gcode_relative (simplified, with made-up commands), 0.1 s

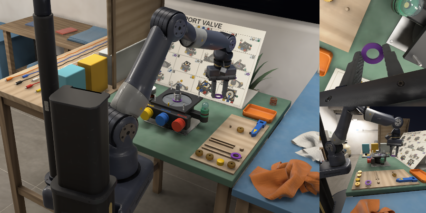R 532 -244 127, 0 0 -100, -51 86 0, 35. Base. Camera -966 -470 870, 84 27 -48, 32 -95 4

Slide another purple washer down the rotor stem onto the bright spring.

G91 G1 X-7.5 Y23.5 Z13.4 A0.0 B0.0 C0.0 S31.1
